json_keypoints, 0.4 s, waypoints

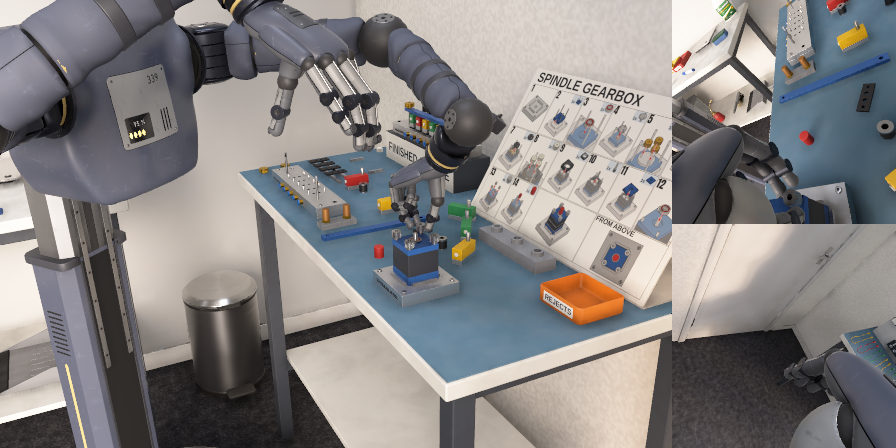R 560 -183 383, 0 0 -100, 100 0 0, 96, tips 15 -12 123, 21 106 124, 4 106 125, -13 107 122, -28 104 102. L 497 227 110, -1 0 -100, 96 -28 -1, 17, tips 15 -30 124, 24 -62 125, 7 -63 125, -10 -40 66, -21 -39 59. Base. Camera 939 -806 575, -47 80 -38, 87 49 -5
{"right": {"points": [559.7, -183.1, 503.4, 501.6, -183.1, 383.4, 617.6, -183.1, 383.4], "thumb": [14.9, -12.0, 123.1], "index": [21.1, 105.6, 124.2], "middle": [3.9, 106.3, 125.3], "ring": [-12.5, 106.7, 121.6], "little": [-28.1, 104.4, 102.2]}, "left": {"points": [498.1, 226.6, 230.1, 514.8, 221.7, 110.0, 479.0, 232.1, 110.3], "thumb": [15.3, -30.4, 124.2], "index": [23.6, -62.4, 125.3], "middle": [6.6, -62.8, 125.4], "ring": [-9.6, -40.2, 65.8], "little": [-21.1, -39.0, 59.3]}, "base": [0.0, 0.0, 0.000]}

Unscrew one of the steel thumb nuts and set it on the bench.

{"right": {"points": [559.5, -183.1, 503.4, 501.4, -183.0, 383.5, 617.4, -183.0, 383.4]}, "left": {"points": [497.5, 227.2, 229.9, 510.5, 223.9, 109.9, 483.6, 230.8, 110.0], "thumb": [15.3, -34.4, 124.2], "index": [23.6, -57.4, 125.3], "middle": [6.6, -56.8, 125.4], "ring": [-9.6, -40.3, 65.6], "little": [-21.2, -38.8, 59.0]}}
